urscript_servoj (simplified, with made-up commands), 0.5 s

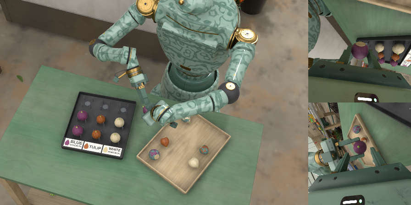R joints 70 32 -41 124 -148 91 84, 550 -46 163, 49 64 -59, -42 -42 -80, 63. L joints 111 11 -91 57 -81 104 86, 575 -17 138, -37 -50 -79, 92 -34 -21, 47. Torso joints 184. Base. Camera 1446 366 1739, -49 -20 -85, -43 90 3
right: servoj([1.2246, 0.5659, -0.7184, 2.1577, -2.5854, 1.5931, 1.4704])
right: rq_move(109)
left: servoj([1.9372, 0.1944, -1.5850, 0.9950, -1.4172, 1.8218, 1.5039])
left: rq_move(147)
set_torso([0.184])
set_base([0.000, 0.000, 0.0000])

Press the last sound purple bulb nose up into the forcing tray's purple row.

right: servoj([1.2141, 0.4935, -0.7819, 2.0650, -2.6566, 1.5399, 1.4617])
left: rq_move(162)
set_base([0.000, 0.000, -0.0003])
